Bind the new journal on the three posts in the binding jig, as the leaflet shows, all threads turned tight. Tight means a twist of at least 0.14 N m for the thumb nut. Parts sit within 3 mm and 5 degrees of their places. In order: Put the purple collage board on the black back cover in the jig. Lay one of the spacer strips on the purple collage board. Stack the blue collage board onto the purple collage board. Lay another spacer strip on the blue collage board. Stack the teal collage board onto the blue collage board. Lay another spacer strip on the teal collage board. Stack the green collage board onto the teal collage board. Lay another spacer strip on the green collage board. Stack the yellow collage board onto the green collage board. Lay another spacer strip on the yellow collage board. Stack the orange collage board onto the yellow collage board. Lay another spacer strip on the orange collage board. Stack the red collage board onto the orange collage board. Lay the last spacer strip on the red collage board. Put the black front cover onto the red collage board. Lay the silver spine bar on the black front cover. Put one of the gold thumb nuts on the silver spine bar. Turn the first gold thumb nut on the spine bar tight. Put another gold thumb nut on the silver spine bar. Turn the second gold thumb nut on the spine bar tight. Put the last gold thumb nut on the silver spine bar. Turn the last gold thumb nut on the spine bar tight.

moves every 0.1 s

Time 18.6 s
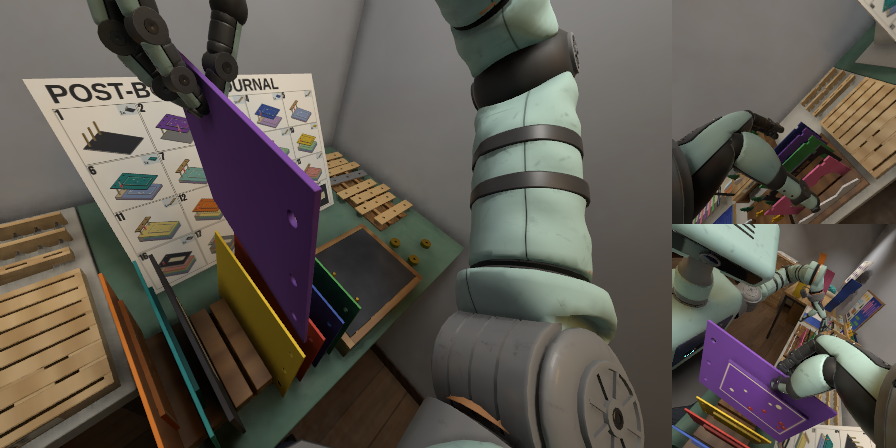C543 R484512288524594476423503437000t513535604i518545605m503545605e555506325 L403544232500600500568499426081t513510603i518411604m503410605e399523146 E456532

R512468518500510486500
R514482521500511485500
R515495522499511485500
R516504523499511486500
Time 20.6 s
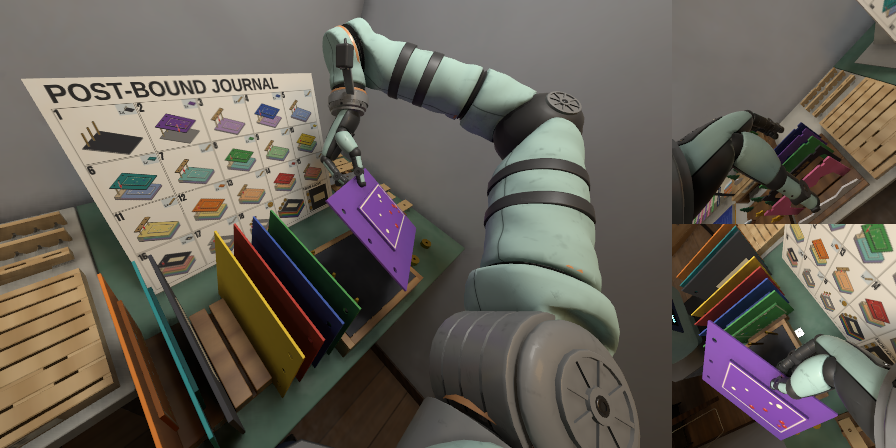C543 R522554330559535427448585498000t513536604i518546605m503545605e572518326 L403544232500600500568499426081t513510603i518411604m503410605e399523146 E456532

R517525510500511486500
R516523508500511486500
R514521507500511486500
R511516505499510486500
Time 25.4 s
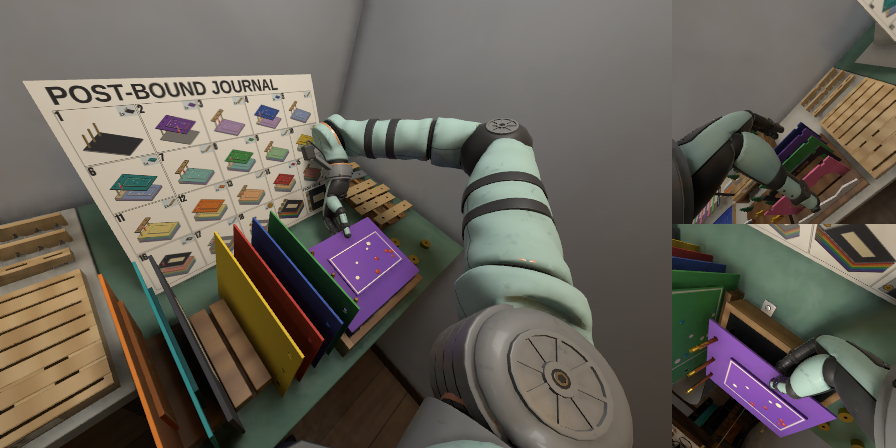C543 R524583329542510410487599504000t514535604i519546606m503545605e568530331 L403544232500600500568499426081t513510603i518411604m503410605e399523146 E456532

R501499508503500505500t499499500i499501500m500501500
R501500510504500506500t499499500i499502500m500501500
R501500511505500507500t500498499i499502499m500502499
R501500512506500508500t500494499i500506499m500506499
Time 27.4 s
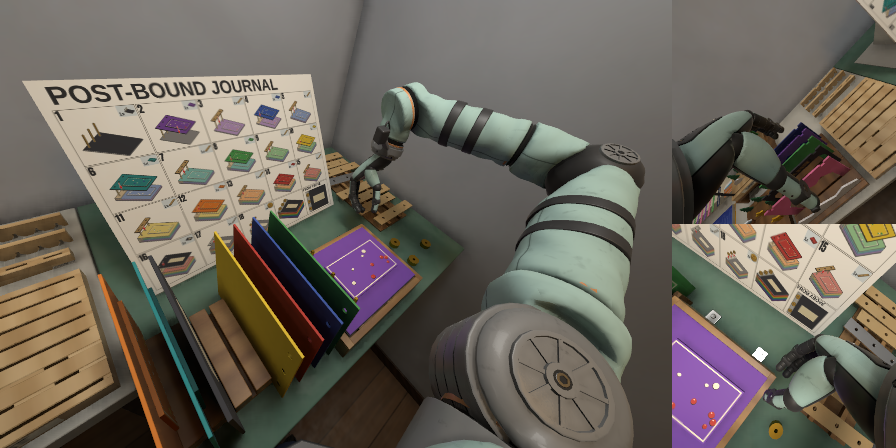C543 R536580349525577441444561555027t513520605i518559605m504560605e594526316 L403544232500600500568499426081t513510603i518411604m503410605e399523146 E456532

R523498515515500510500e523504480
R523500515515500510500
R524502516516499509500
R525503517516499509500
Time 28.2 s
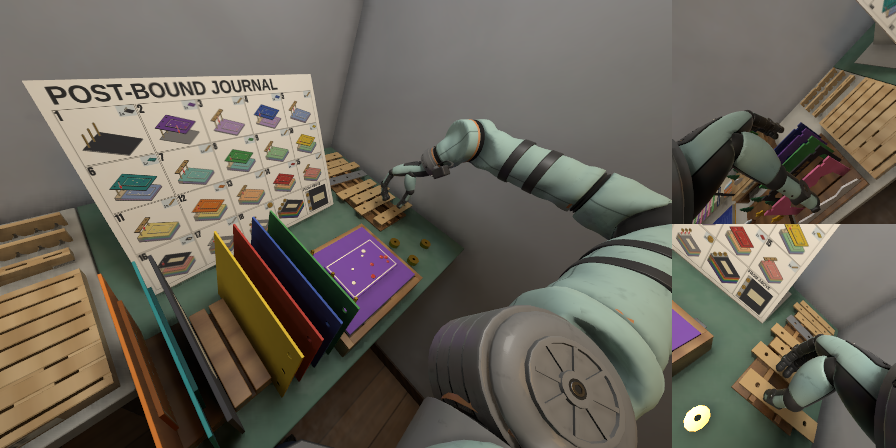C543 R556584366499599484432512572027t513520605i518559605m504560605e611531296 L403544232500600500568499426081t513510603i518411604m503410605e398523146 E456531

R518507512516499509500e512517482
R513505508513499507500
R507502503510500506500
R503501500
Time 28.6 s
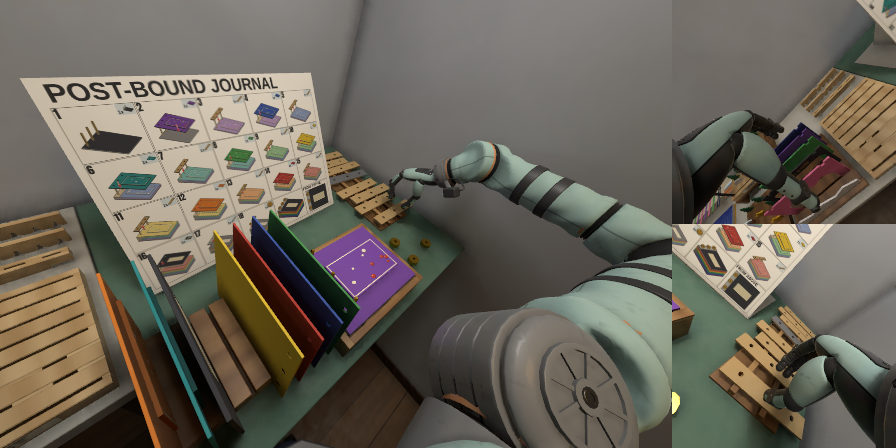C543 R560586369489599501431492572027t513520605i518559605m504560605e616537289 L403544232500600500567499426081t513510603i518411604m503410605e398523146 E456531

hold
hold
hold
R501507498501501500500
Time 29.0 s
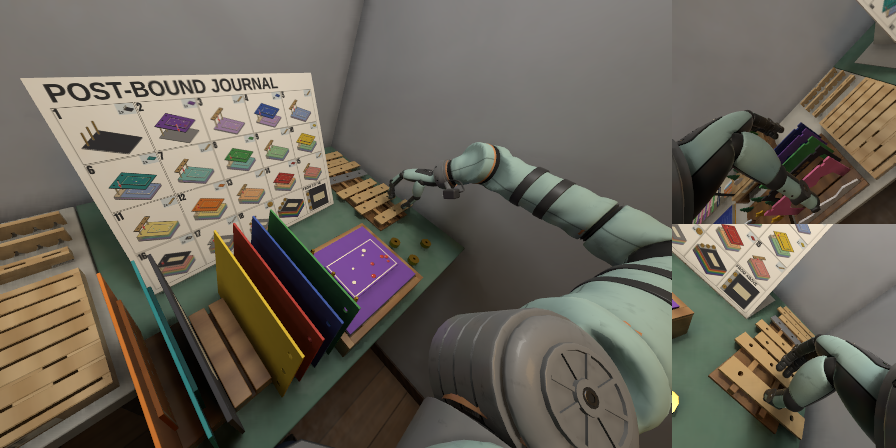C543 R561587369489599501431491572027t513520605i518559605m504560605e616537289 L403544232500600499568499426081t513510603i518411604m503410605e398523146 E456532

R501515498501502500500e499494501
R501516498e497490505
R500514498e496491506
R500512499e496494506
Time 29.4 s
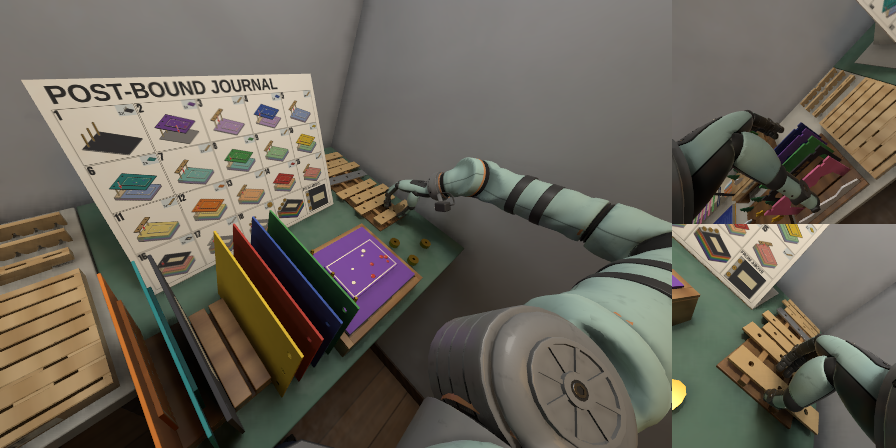C543 R561595369489599502432491573027t513520605i518559605m504560605e615534290 L403544232500600499568499426081t513510603i518411604m503410605e398523146 E456531

R500508499e497497505
R500503499
hold
hold
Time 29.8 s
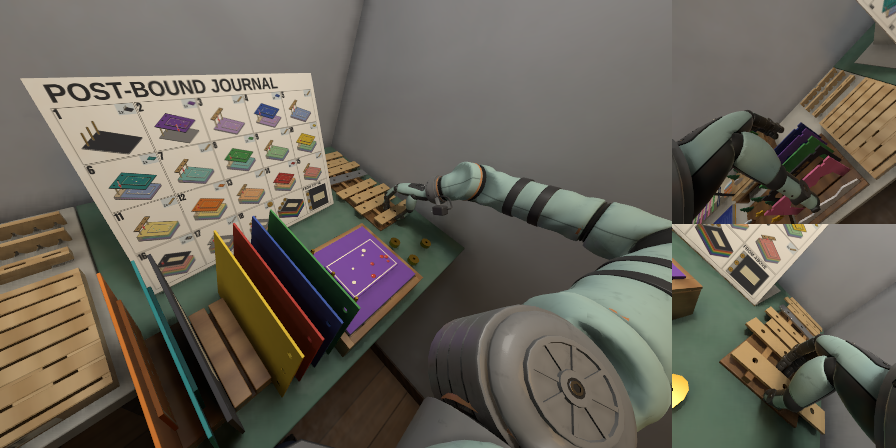C543 R561597369489599502432491573027t513519605i518559605m504560605e615533290 L403544232500600500568499426081t513510603i518411604m503410605e398523146 E456532

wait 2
Rt500506500i500496500m500496500
hold
R501497499t500501500i500501500m500495500e498495503
Rt500507498i500497499m500499499
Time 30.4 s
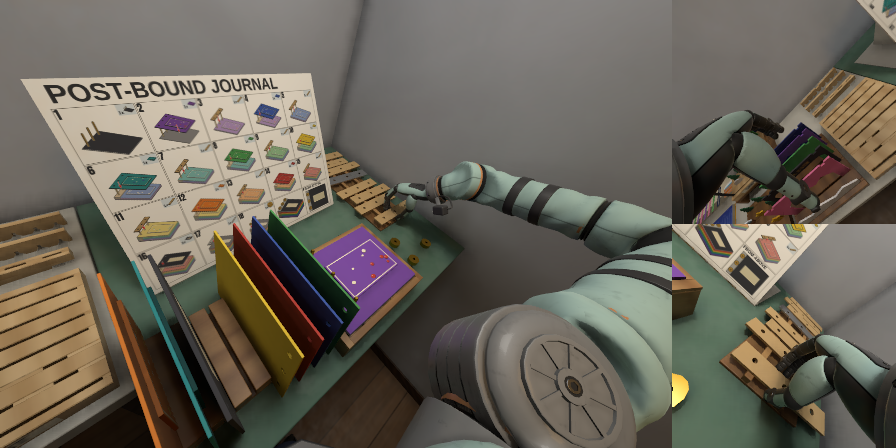C543 R561597369489599502432491573026t513520605i518559605m504558606e615533291 L403544232500600500568499426081t513510603i518411604m503410605e398523146 E456532

R500498499t501514496i500493498m500497498
Rt502521493i500488497m500495498
Rt501519494m500494498
Ri499488497m500493498
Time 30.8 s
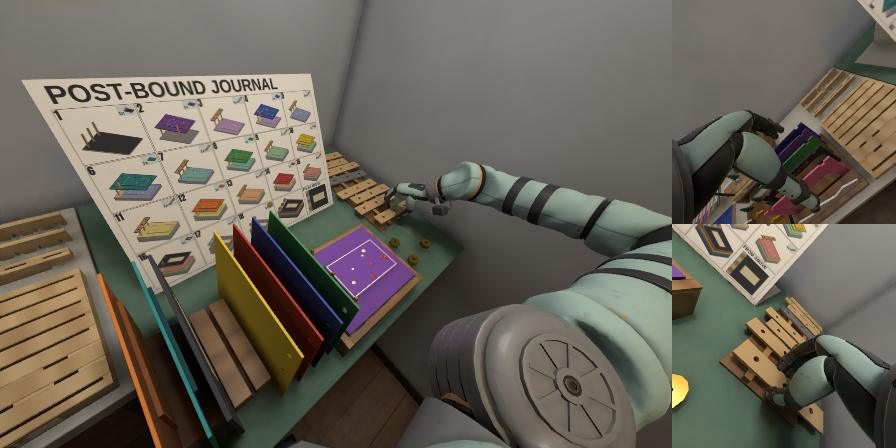C543 R561597369489599502432491573023t513523604i518558605m503559605e614532291 L403544232500600499568499426081t513510603i518411604m503410605e398523146 E456532

hold
hold
Rt503518495
Ri500490498
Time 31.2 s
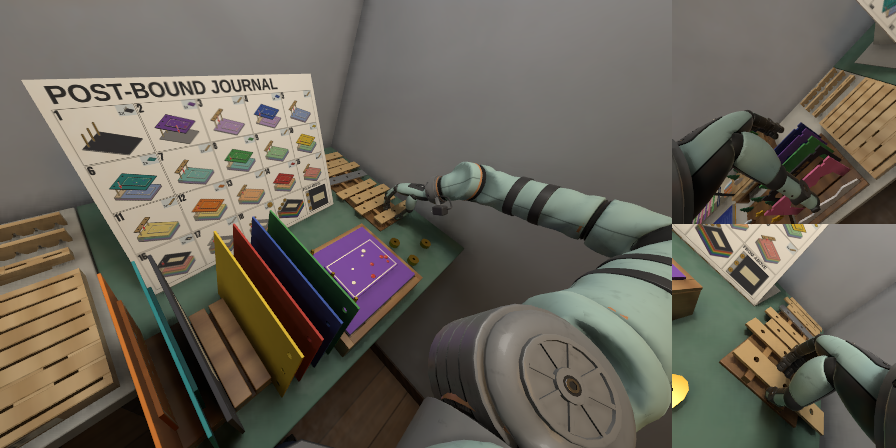C543 R561597369489599502432491573023t513523604i517558605m503558605e614532291 L403544232500600499568499426081t513510603i518411604m503410605e398523146 E456532

hold
hold
Rt500517495i499489497
Rt499517494
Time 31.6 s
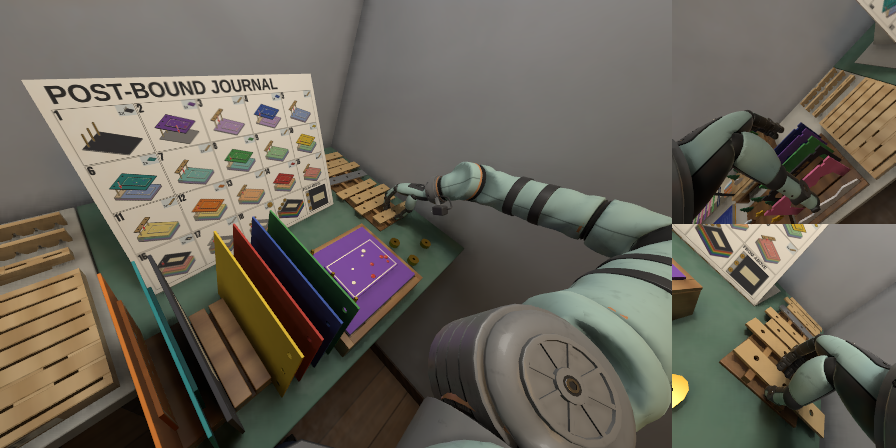C543 R561597369489599502432491573023t514523604i517559605m503558605e614532291 L403544232500600499568499426081t513510603i518411604m503410605e398523146 E456532

hold
hold
hold
R500491499500498501500
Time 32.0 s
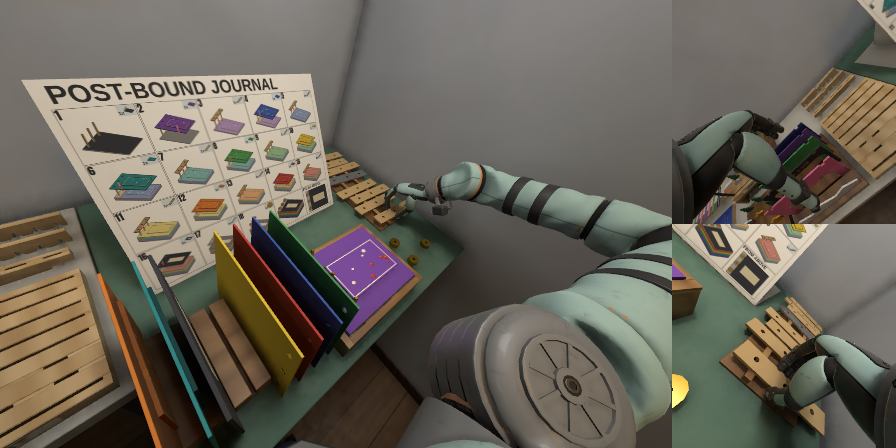C543 R561596369489599502432491573023t513523604i517558605m503558605e614532291 L403544232500600499568499426081t513510603i518411604m503410605e398523146 E456532

R499484497500495501500
R496483492500489501500
R492485486500484502500
R489486481500482502500
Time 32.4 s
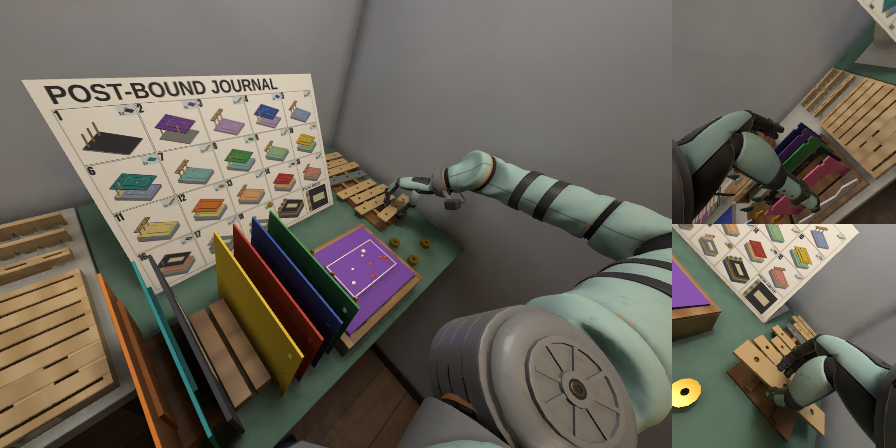C543 R558590365487599500420489559023t513523604i517558605m503558605e615534289 L403544232500600499568499426081t513510603i518411604m503410605e398523146 E456532

R487486477500481502500e502507497
R485484473500481502500e502507497
R483483470500481503500
R481484467499481503500 L500498498501500500500
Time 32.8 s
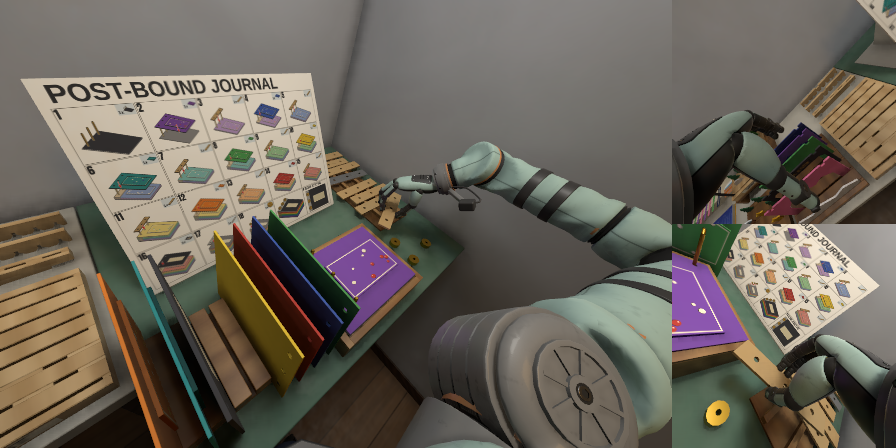C543 R551583353484599496407486534023t513523604i517558605m503558605e617536287 L403544232500600500568499426081t513510603i518411604m503410605e398523146 E456531

R480485465499480502500
R480484465500480502500e500504501
R479484463499481503500
R478485462499481503500 L501499499
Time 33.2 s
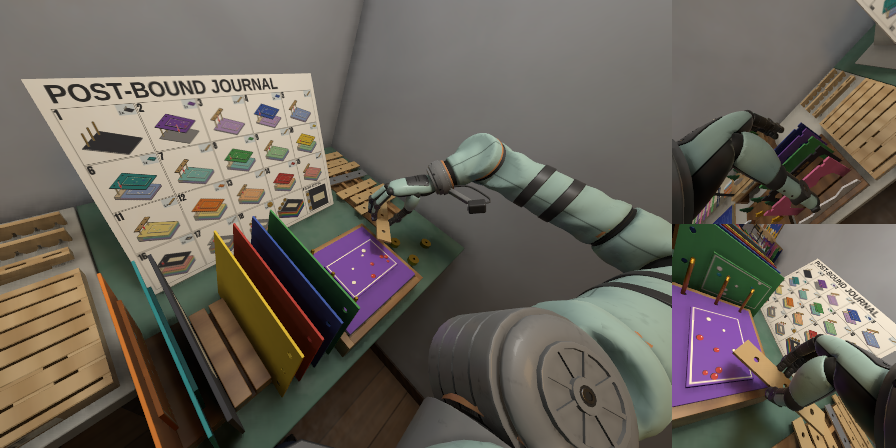C543 R542577338483598491402483506023t513523604i517558605m503558605e617537285 L403544232500600500568500426081t513510603i518411604m503410605e399523146 E456532

R478486461499481502500 L501499499
R477486461499481502500e498501507
R477487461500480503500e496504511
R478487461499480503500
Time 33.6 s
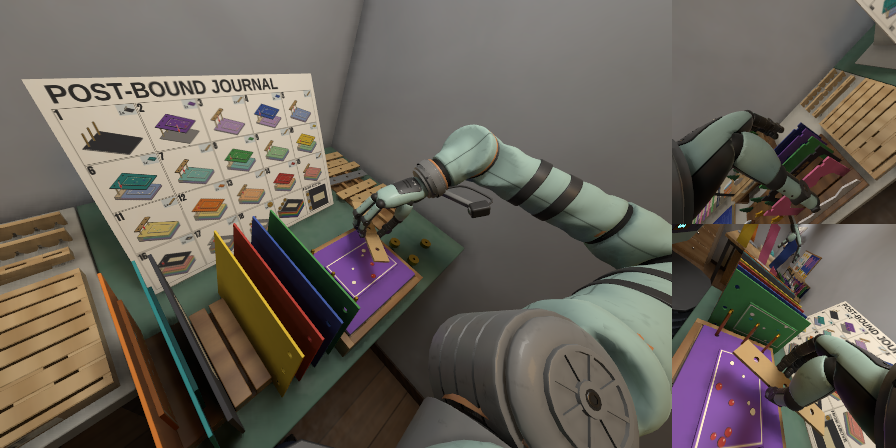C543 R532572321483598487405480477023t513523604i517558605m503558605e617537288 L403544232500600500568500426081t513510603i518411604m503410605e399523146 E456532

R478488461499481503500
R479490462499481502500
R480491464500481502500e489497521
R481492467500481503500
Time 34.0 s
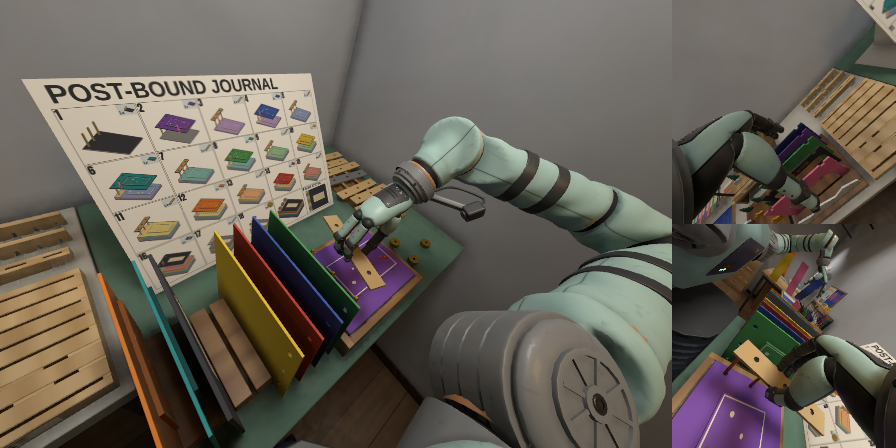C543 R523568305485597482416478451023t513523604i517558605m503558605e613536294 L403544232500600500568500426081t513510603i518411604m503410605e399523146 E456531

R484494472499482503500
R490496482499486502500
R495498490499490502500
R498499495500494501500
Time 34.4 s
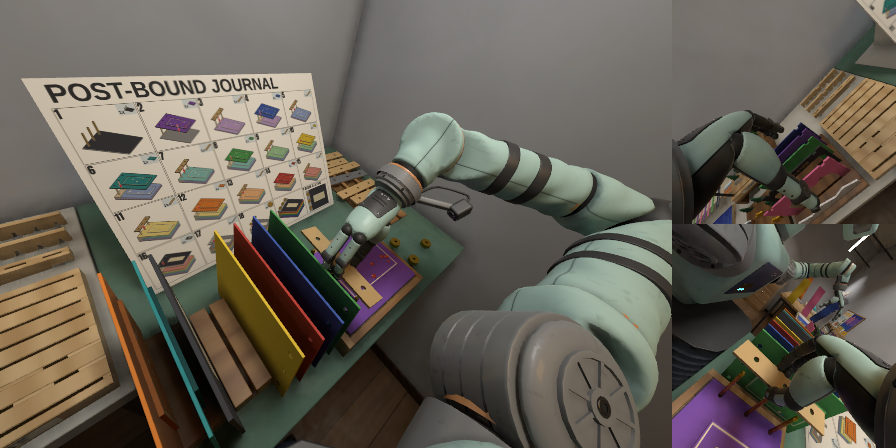C543 R519567298486597478427475436023t513523604i517558605m503558605e609533301 L403544232500600500568500426081t513510603i518411604m503410605e399523146 E456532

hold
hold
hold
R501501500499500501500
R501503500
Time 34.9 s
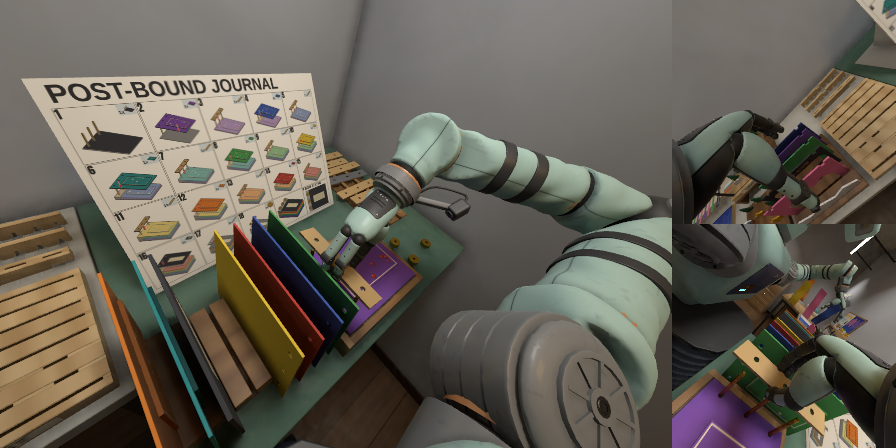C543 R518567298485596478428474435023t513523604i517558605m503558605e608533302 L403544232500600500568500426081t513510603i518411604m503410605e399523146 E456532

R501504500500500501500
R501504500501499502500
R500504499
R500504499
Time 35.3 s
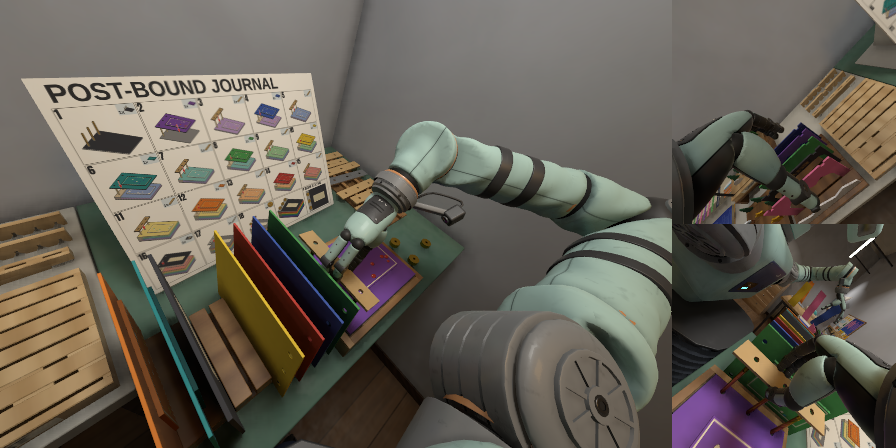C543 R518570299484596478429473435023t513523604i517558605m503558605e609533302 L403544232500600500567500426081t513510603i518411604m503410605e399523146 E456532

R501505500
R501504500
R500503499
R500502499
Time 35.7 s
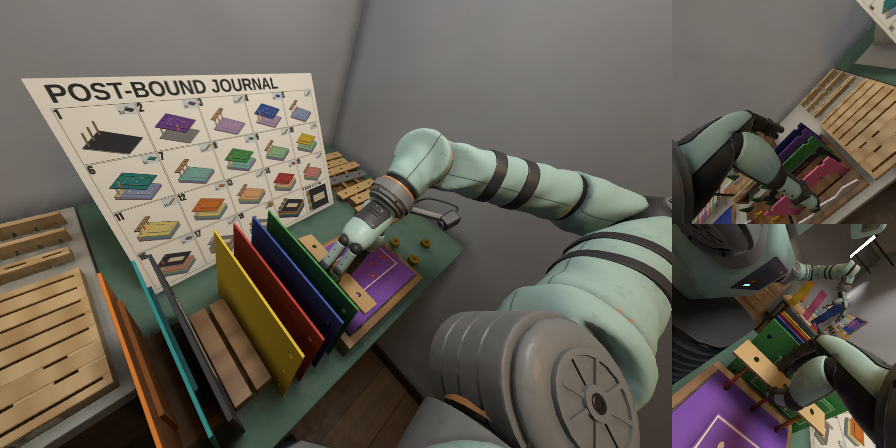C543 R518572299484596478429473435023t513523604i517558605m503558605e609532302 L403544232500600500567500426081t513510603i518411604m503410605e399523146 E456532

R501502499
R501502499
R501502499
R500502499
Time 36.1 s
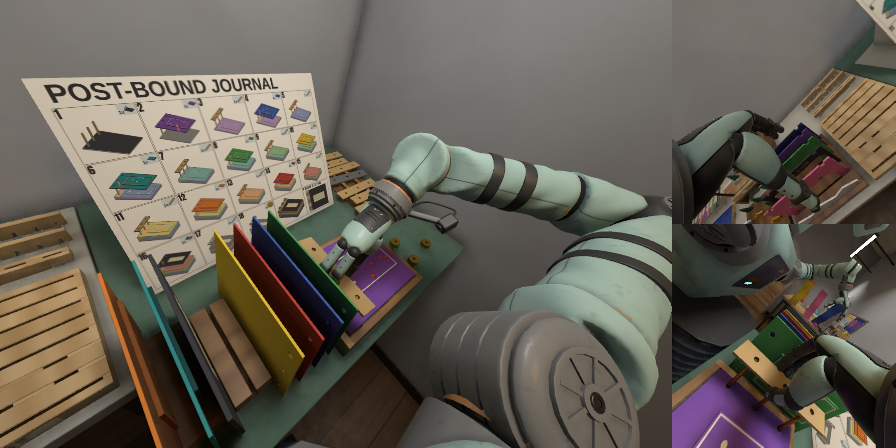C543 R518574299484596478429473435023t513523604i517558605m503558605e609532302 L403544232500600500567500426081t513510603i518411604m503410605e399523146 E456532

R500502499
R501501499
R501501499
R501502499
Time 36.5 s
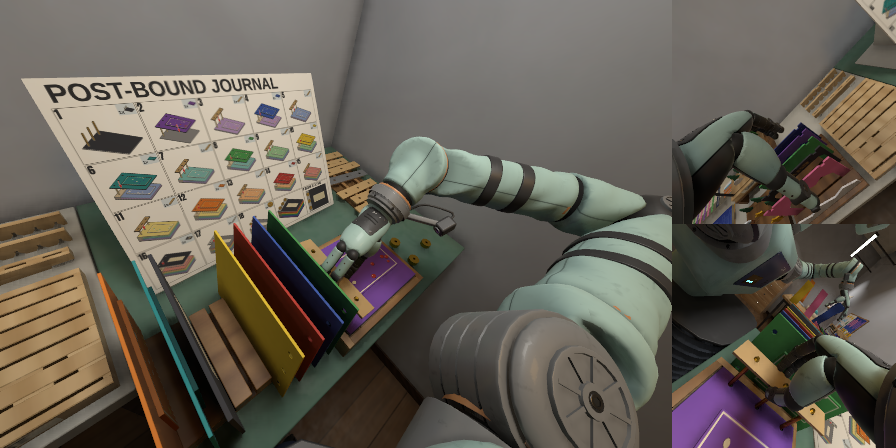C543 R518575299484596478429473435023t513523604i517558605m503558605e608532302 L403544232500600500567500426081t513510603i518411604m503410605e399523146 E456532

R500502499
R500502499
R501503500500500501500
R501504500499500501500
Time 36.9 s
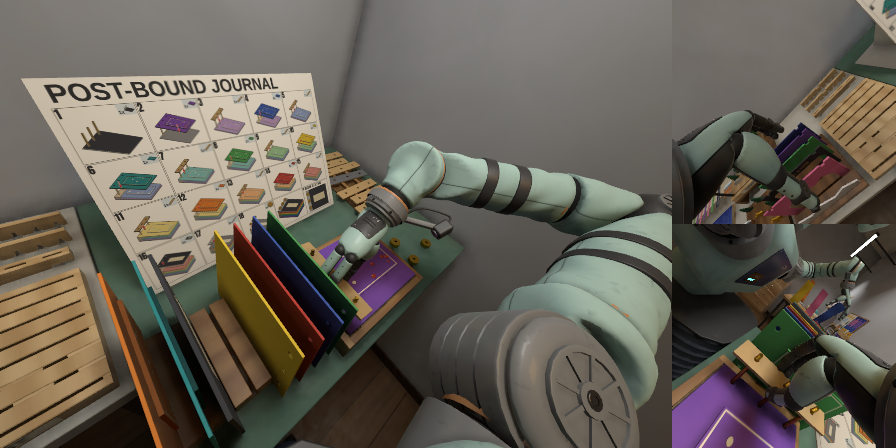C543 R518577299483596478429473435023t513523604i517558605m503558605e608532302 L403544232500600500568500426081t513510603i518411604m503410605e399523146 E456532

R501504499499500501500e500504502
R501504499499500501500
R501504499499500501500
R501504499499500502500
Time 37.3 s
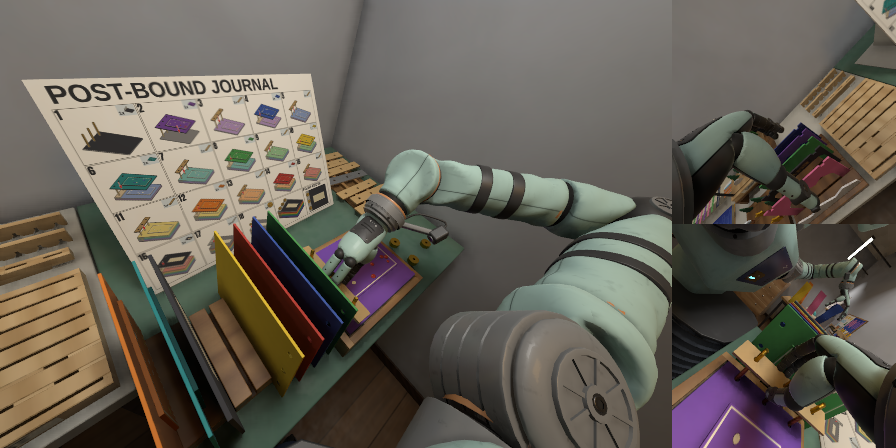C543 R518580299482595476430470435023t513523604i517558605m503558605e608533302 L403544232500600500568500426081t513510603i518411604m503410605e399523146 E456531

R500504500499500502500
R501504500499500501500
R501505499499500501500
R501504499499500502500
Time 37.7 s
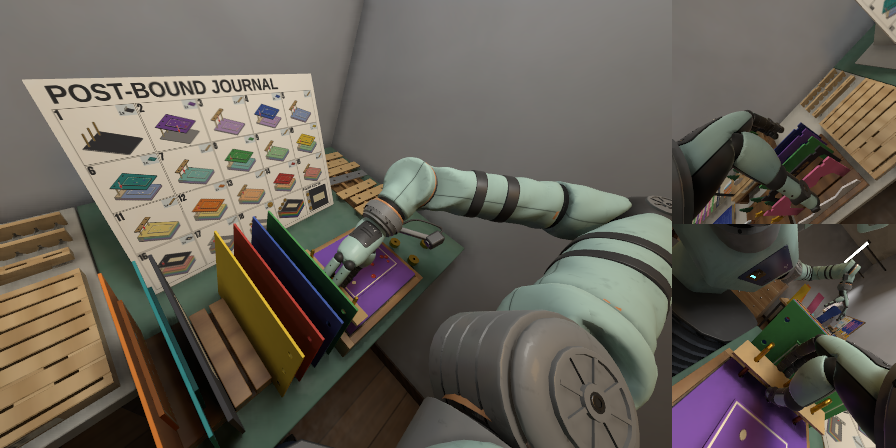C543 R518582299480594474431468436023t513523604i517558605m503558605e608533302 L403544232500600500568500426081t513510603i518411604m503410605e399523146 E456532

R501504499
R501504499499500501500
R500504499
R500504499
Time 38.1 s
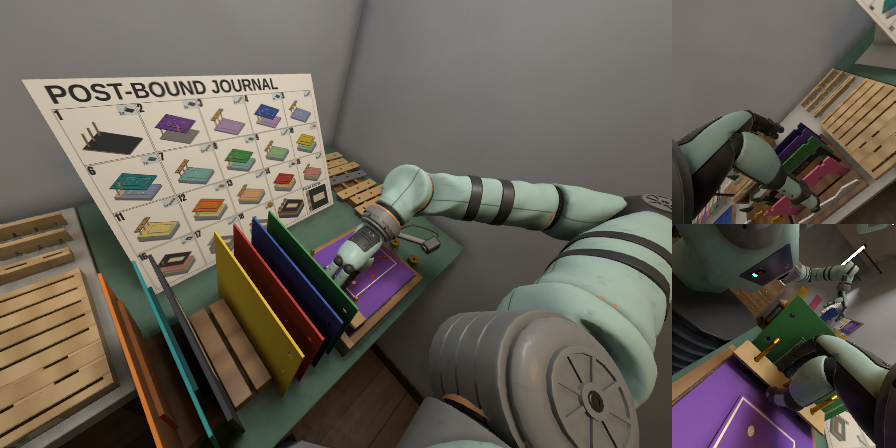C543 R518585299478594473431465436023t513523604i517558605m503558605e608533303 L403544232500600500568500426081t513510603i518411604m503410605e399523146 E456532

R501504499
R501502499
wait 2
Rt502512496i500492498m500495498
Rt501504499i500498499m500499499
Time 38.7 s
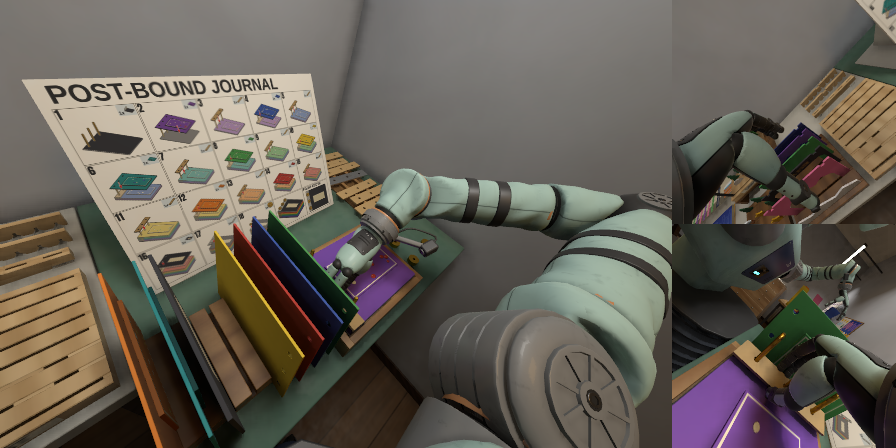C543 R518586299478594473431465436023t513523604i517558605m503558605e608533303 L403544232500600500568500426081t513510603i518411604m503410605e399523146 E456532

Rt500499500i500501500m500501500
Rt500499500i500502500m500502500
Rt500498500i500502500m500502500
Rt500498500i500502500m500502500
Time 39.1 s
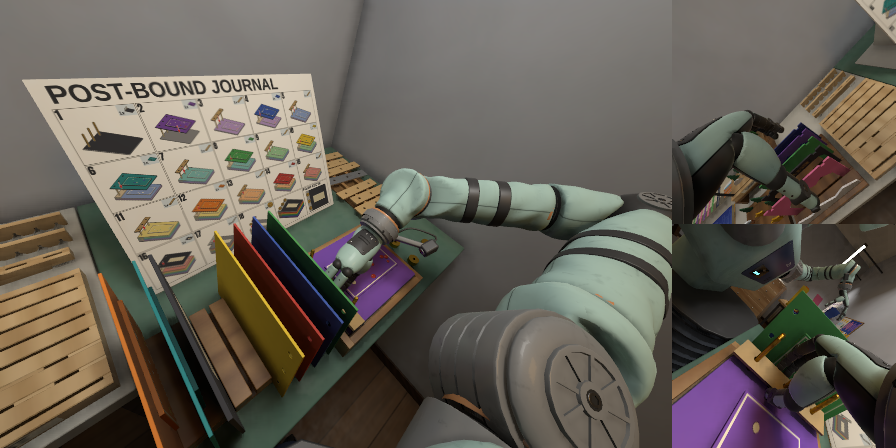C543 R518586299478594473431465436027t513521604i517561605m503560605e608533303 L403544232500600500568500426081t513510603i518411604m503410605e399523146 E456532

Rt500498500
R500497500t500498500m501500500
R500492500t499497500i500499500m500499500
R501480499t500498500
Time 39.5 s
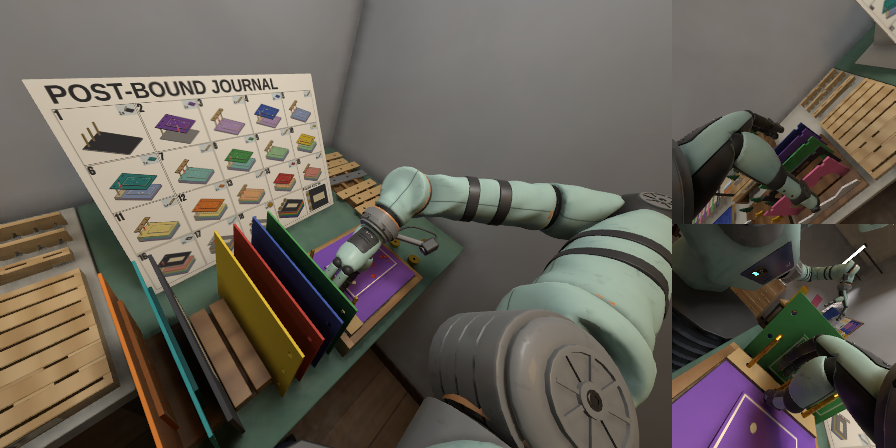C543 R518585299478594473431465436030t513519604i517562605m504561605e608533303 L403544232500600500568500426081t513510603i518411604m503410605e399523146 E456532

R501469499
R500465499
R500468498e501504499
R501481499m500501500
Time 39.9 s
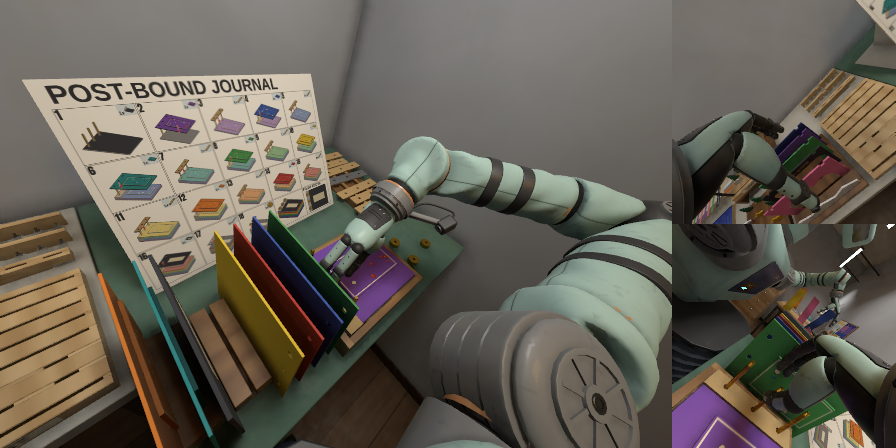C543 R518571299478594473431466436030t513518604i517561605m503561605e609534301 L403544232500600500568500426081t513510603i518411604m503410605e399523146 E456531

hold
R500498499
hold
R500495500t500502500i501497500m500497500
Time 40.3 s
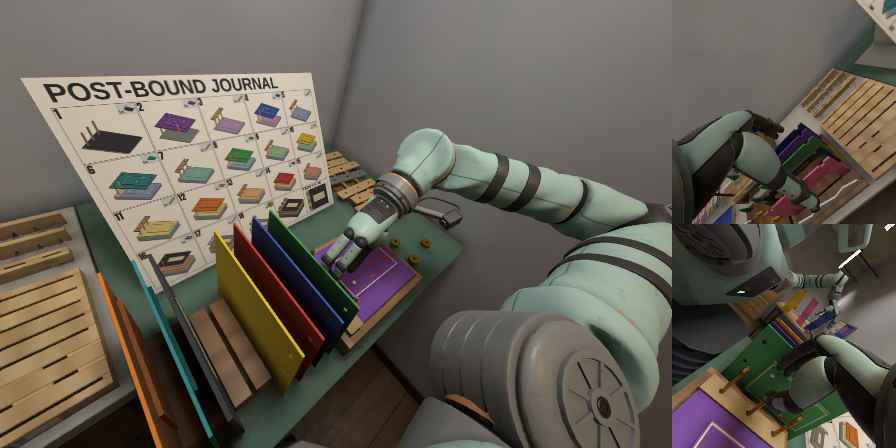C543 R518570299478594473431465436030t513518604i517561605m503561605e610534300 L403544232500600500567500426081t513510603i518411604m503410605e399523146 E456532

R499483504500499498500t500504500i501496500m500495500
R495471507500498494500i500496500
R484469505500497491500i500496500m500495500
R472472502500496489500t500503500i500496500m500495500
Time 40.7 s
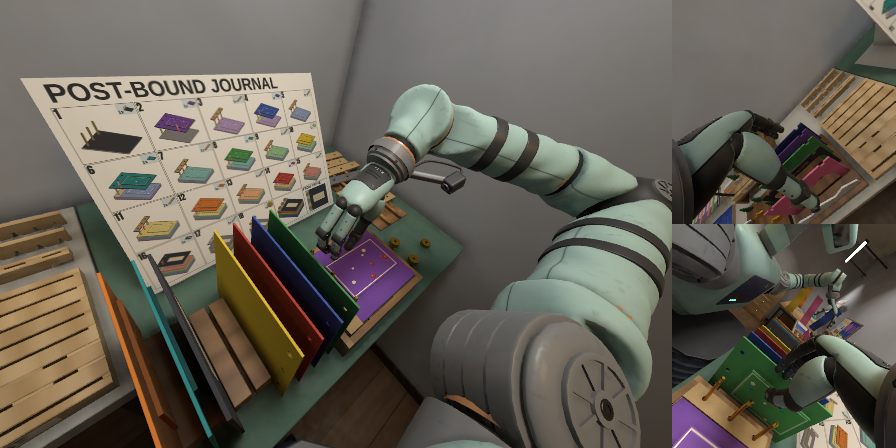C543 R514559301489595472430473434021t513522604i518556605m503556605e604530307 L403544232500600500568500426081t513510603i518411604m503410605e399523146 E456532

R463481496500497489500i500496500
R461490492501497490500t500503500
R469498491501498492500t500503500
R479502493500499494500t500501500
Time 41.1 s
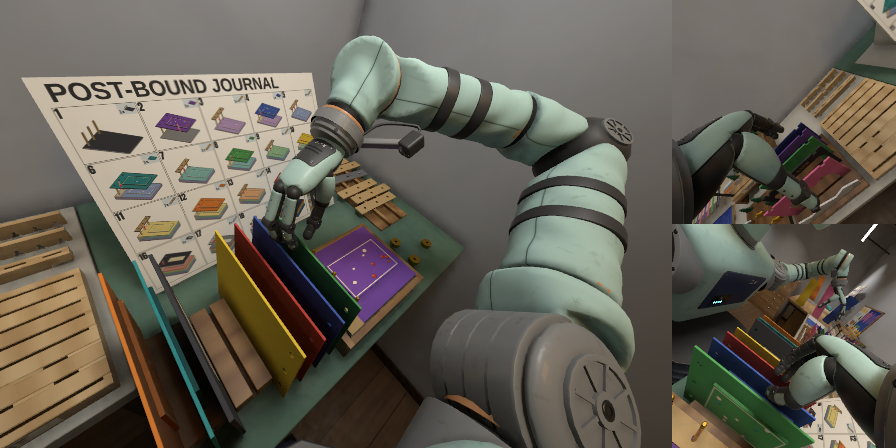C543 R500555299505596473430484431015t513525604i518552605m503553605e586520320 L403544232500600500568500426081t513510603i518411604m503410605e399523146 E456531

R491501496500499497500t500503499i500497499m500498499
Rt500501500i500499500m501500500
R501499499t500503499i500497499m500499499
Rt501509497i500494498m500497499
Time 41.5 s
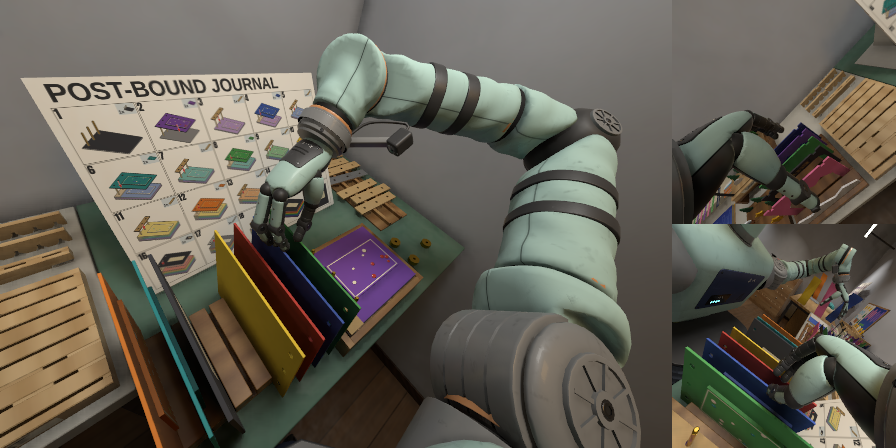C543 R498556298506596473430485430011t513527603i518550605m503552604e582519322 L403544232500600500567500426081t513510603i518411604m503410605e399523146 E456532

R500500499t501516495i499490496m500494498
R500505499
R501510499501500499500t501509497
R502510500t499490504i501508503m500505502
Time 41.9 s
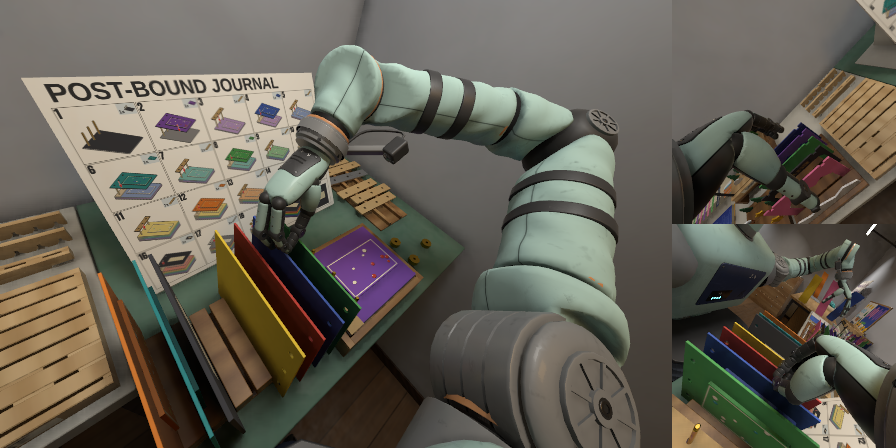C543 R498559298507596473430486430000t513537601i517545603m503546603e582520322 L403544232500600500567500426081t513510603i518411604m503410605e399523146 E456532

R502508500e499498500
R501508499i501506502
R500508498501500499500
R499507498503500497500
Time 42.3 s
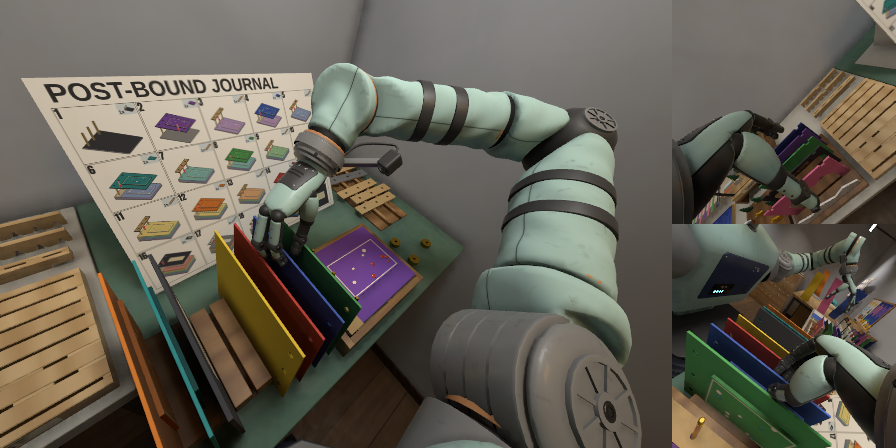C543 R498563298508596475430488430012t512527605i518552605m503552605e582519322 L403544232500600500567500426081t513510603i518411604m503410605e399523146 E456532

R498506498505500495500
R499503498
hold
hold
hold
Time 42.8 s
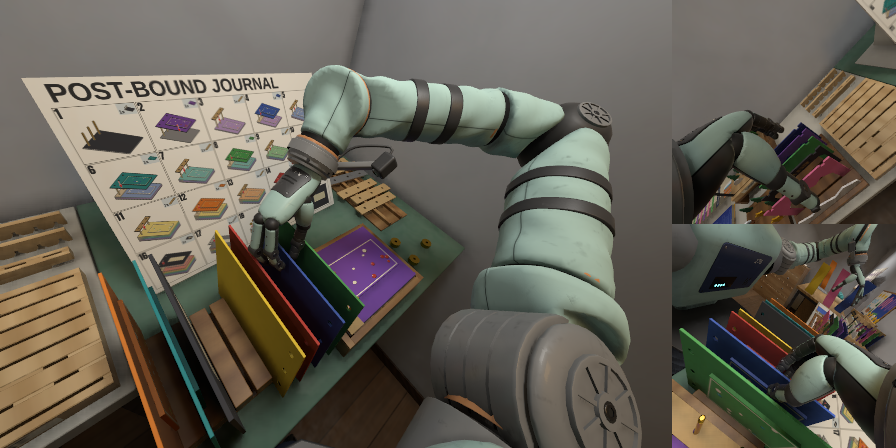C543 R498565298512597478430493429012t512527605i518552605m503552605e579519323 L403544232500600500567500426081t513510603i518411604m503410605e399523146 E456532

hold
Rt500504500i500497500m500497500
Rt500506500i500496500m500495500
Ri500496500
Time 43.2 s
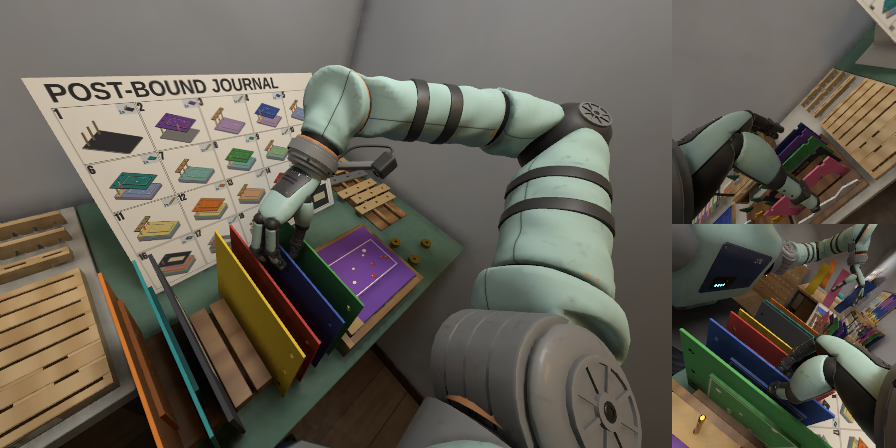C543 R498565298512597478430493429006t512531605i518549605m503549605e580519323 L403544232500600500567500426081t513510603i518411604m503410605e399523146 E456532

Rt500506500i500495500m500495500
Rt500505500i500495500m500495500
Ri500495500m500495500
Rt501506498i499497499m500499499
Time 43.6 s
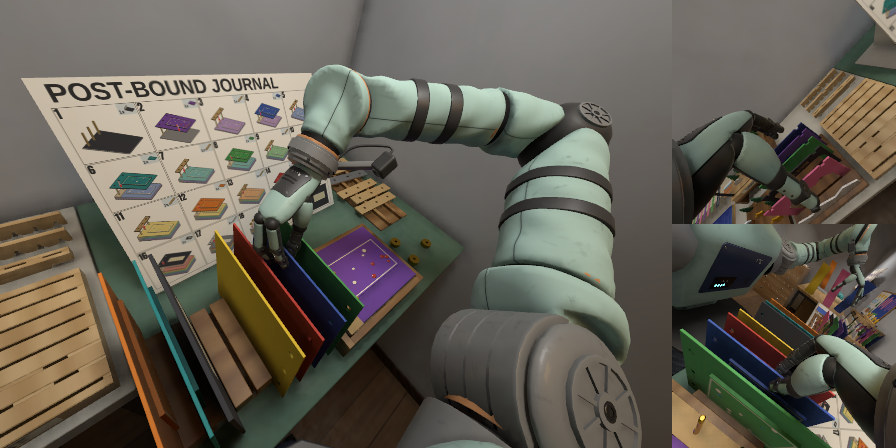C543 R498565298512597478430493429000t512533606i518546606m503545606e580519323 L403544232500600500567500426081t513510603i518411604m503410605e399523146 E456532

Rt502516493i499492496m500497497
Rt503524488i499487493m501494496
Rt503524488i499485493m501492496
Ri498485493
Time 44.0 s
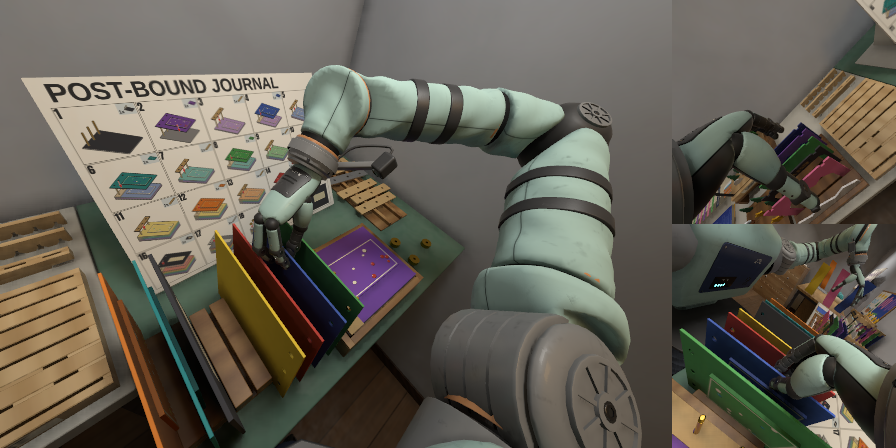C543 R498565298512597478430493429000t514535604i521545605m504545605e580519323 L403544232500600500567500426081t513510603i518411604m503410605e399523146 E456532

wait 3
Rt502523489i496489495
hold
hold
Ri496489495
hold
Rt501523489
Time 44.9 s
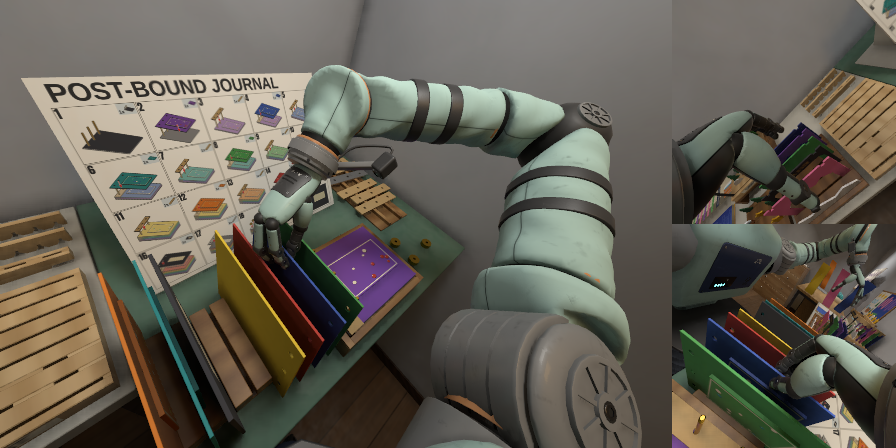C543 R498565298512597478430493429000t513536604i519546605m504545605e580519323 L403544232500600500567500426081t513510603i518411604m503410605e399523146 E456532

hold
hold
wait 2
R501484499
R502468500
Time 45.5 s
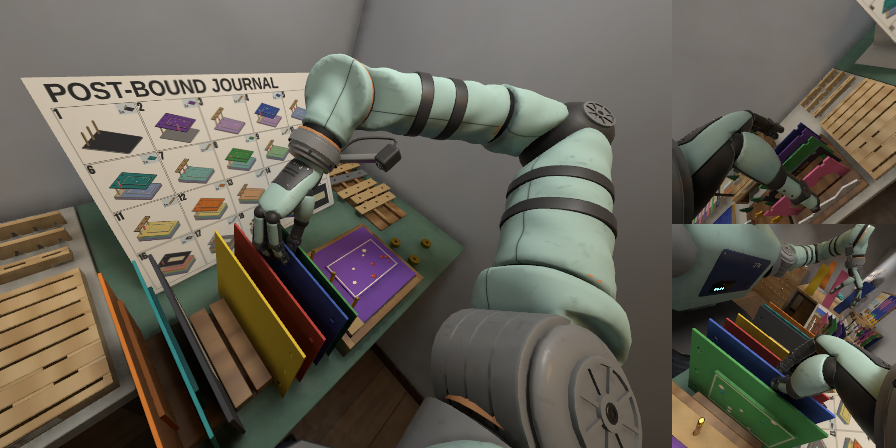C543 R498560298512597478430493429000t513536604i518546605m504546605e580518323 L403544232500600500567500426081t513510603i518411604m503410605e399523146 E456532

R503455501
R503447501
R502444501
R502444501500501499500
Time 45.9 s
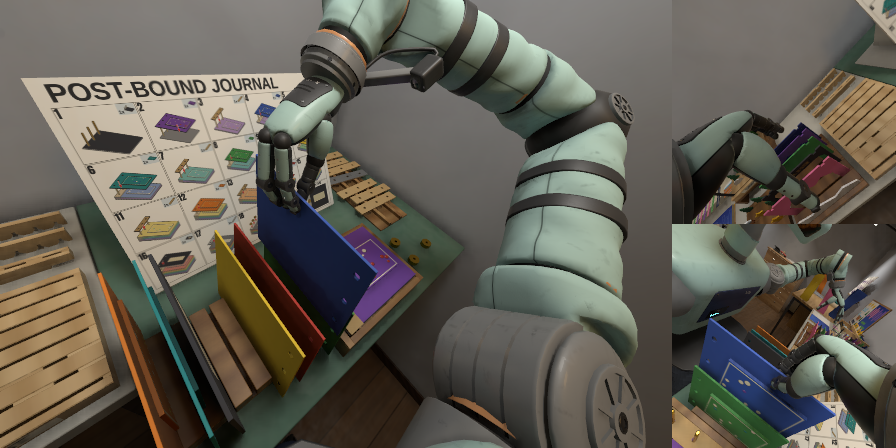C543 R499538299512597478429493430000t513536604i518546605m504546605e579515321 L403544232500600500568500426081t513510603i518411604m503410605e399523146 E456532

R503444502500503496500e488482497
R504444503499504493500e484479496
R505446506499507491500
R506451510499509488500
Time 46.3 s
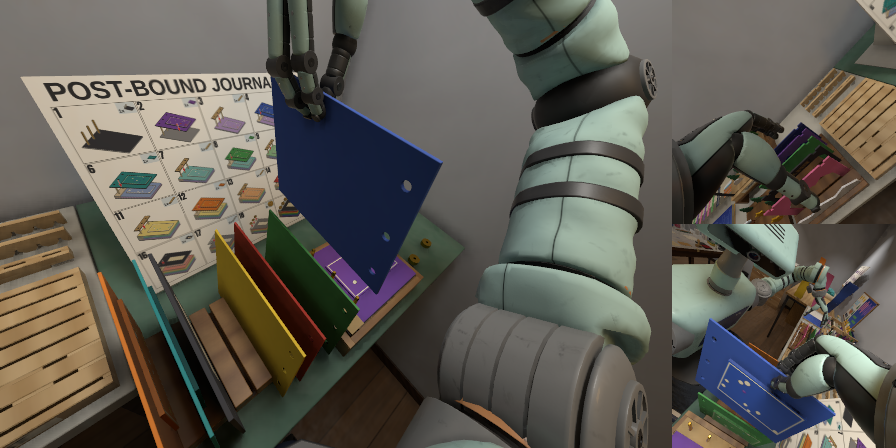C543 R501514302520595476423500436000t513536604i518546605m504546605e574507320 L403544232500600500567500426081t513510603i518411604m503410605e399523146 E456532

R508463512499510486500e480487500
R509477514499511485500
R509491515499512484500
R510502516499512484500
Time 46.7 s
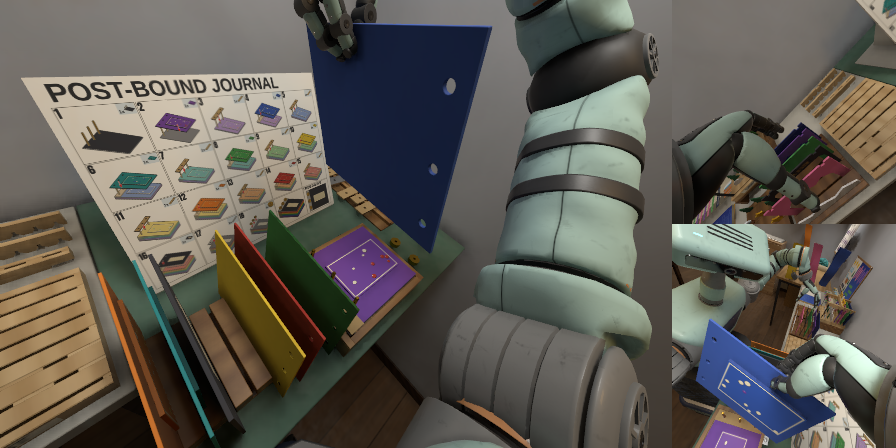C543 R505506308537588469415518450000t513536604i518546605m504546605e568503319 L403544232500600500567500426081t513510603i518411604m503410605e399523146 E456532

R511510516499511484500
R511516516499511485500
R511522516499512485500
R511525515499512485500
